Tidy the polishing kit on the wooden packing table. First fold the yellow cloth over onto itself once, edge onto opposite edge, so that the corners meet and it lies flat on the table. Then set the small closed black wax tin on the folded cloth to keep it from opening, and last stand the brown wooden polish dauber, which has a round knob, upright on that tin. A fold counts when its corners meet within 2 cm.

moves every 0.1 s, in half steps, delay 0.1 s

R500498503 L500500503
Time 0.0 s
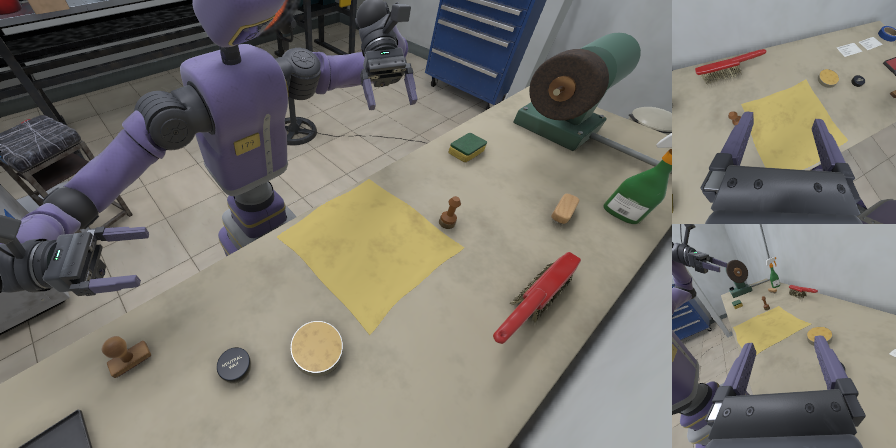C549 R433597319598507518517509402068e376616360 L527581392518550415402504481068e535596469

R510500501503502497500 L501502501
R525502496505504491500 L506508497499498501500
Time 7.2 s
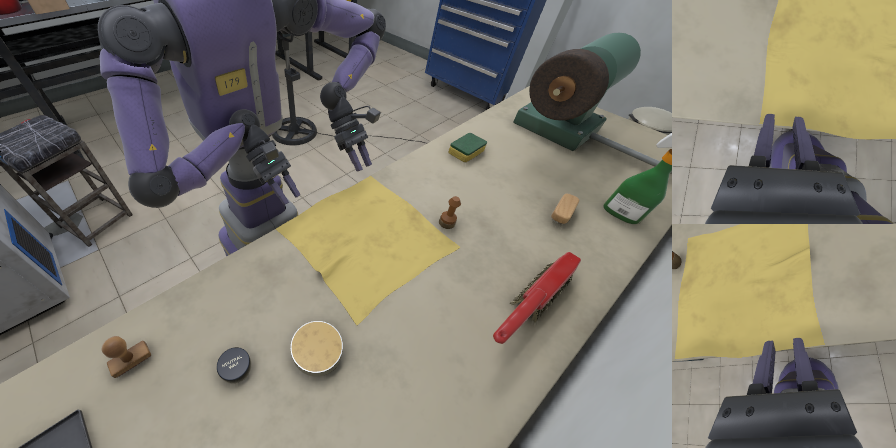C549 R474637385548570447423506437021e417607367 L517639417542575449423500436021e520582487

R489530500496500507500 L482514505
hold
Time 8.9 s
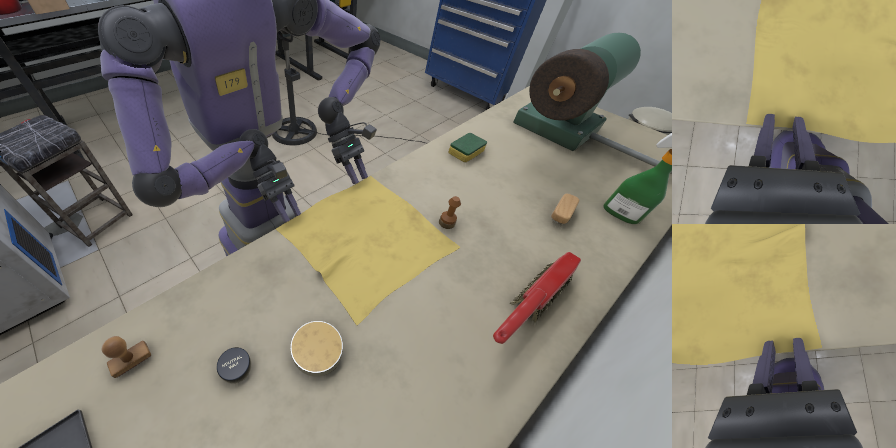C549 R476648381545571445423499436021e417607367 L517648414541576450423500437021e518588484

R497506500 L497506500
R497506500 L499506501
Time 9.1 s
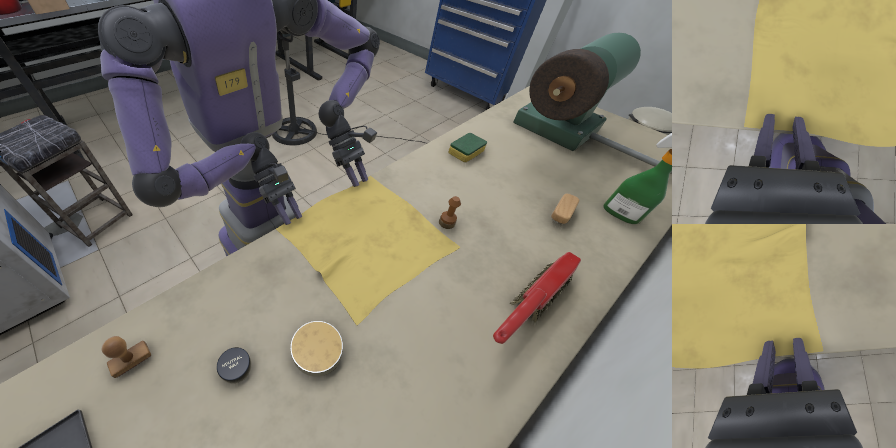C549 R476648381545570445423500436021e417607367 L517648414541576449423500437021e518589484

hold
hold
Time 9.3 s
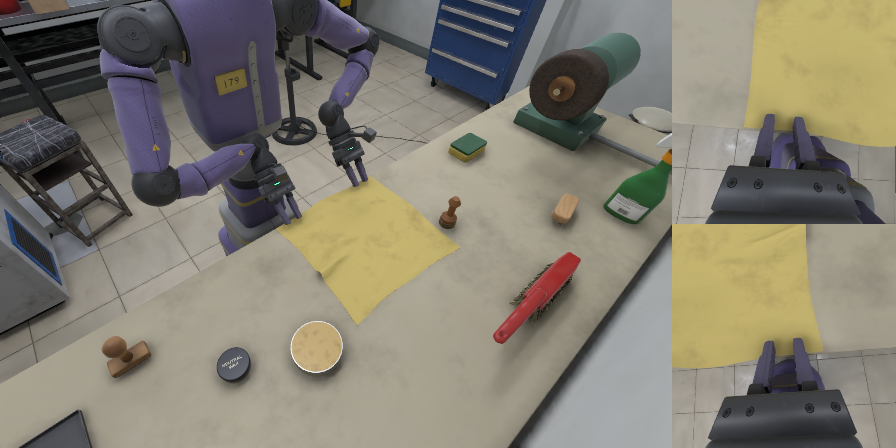C549 R476648381545570445423500436021e417607367 L517648414542575449422500437021e518589484

R502504504501500501490 L493506499501498501490
R504504507501500501490 L490504496501498501490
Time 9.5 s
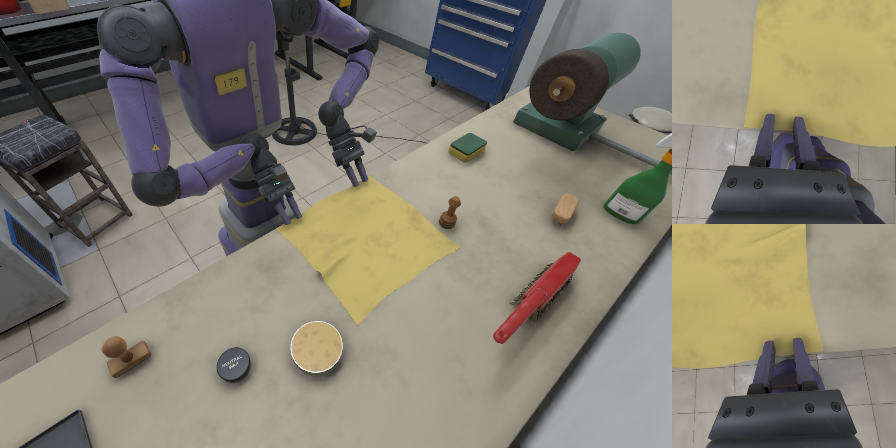C549 R476648381545570445423500436021e417607367 L517648414542575449423500437021e518589484

R506502508501500501490 L490504493501500501491
R504502507501500501492 L491504495500500500494
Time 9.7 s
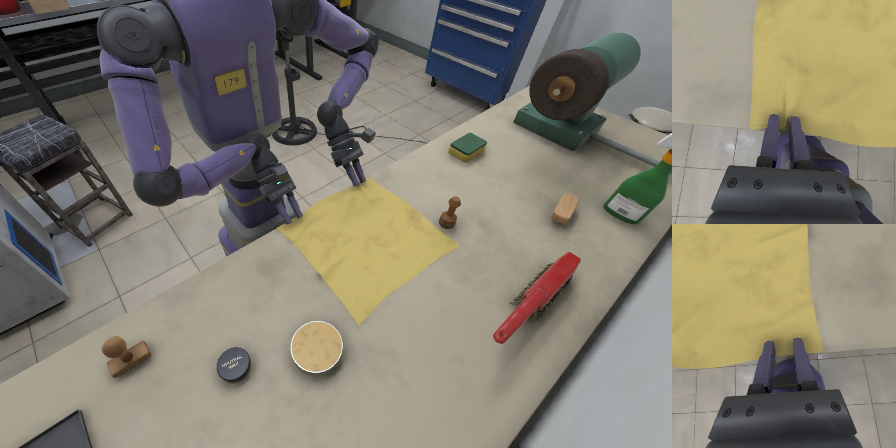C549 R477648382545570445423500436012e418607368 L516648413542576449423500436007e517590483

R503502506501500501495 L491504497
L493504499
